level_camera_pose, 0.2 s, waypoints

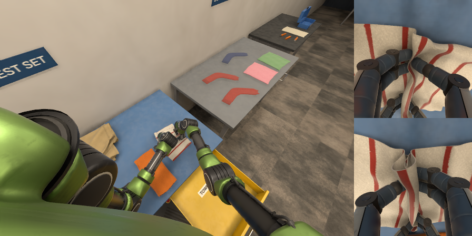R 12 893 456, -7 99 -7, 67 0 -74, 0, tips 0 -9 142, 12 9 144, -12 9 144. L -74 892 388, 7 99 7, -67 -1 74, 0, tips 0 6 140, 12 -8 144, -12 -9 145. Base. Head 20 55. Camera 1713, 0 82 57, 100 0 0
R503723364493599493567500426000t500500500i500500500m500500500 L481723347507599507433499574000t500500500i500500500m500500500 B500500500 E500500

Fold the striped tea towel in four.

R504722363492599493567500426000t500522487i500483492m500483492 L482722346t500481489i500517491m500518491
